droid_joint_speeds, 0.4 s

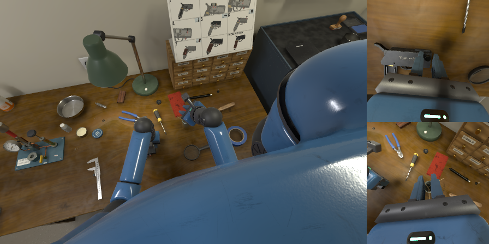R joints 9 -23 135 11 -69 143, 435 -227 205, 69 8 -72, 37 -89 25, 19. L joints -36 10 83 0 -93 -167, 418 -33 37, 0 0 -100, -40 -92 0, 24. Torso joints 727. Base. Head -29 63. Camera 86 -31 872, 40 -22 -89, -48 -88 0

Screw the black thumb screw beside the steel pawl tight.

[0.00, 0.00, 0.00, 0.00, 0.00, 0.00, 0.80, 0.00, 0.00, 0.00, 0.00, -0.01, 0.87, 0.74, 0.000, 0.000, 0.000, 0.000, 0.00, 0.00]
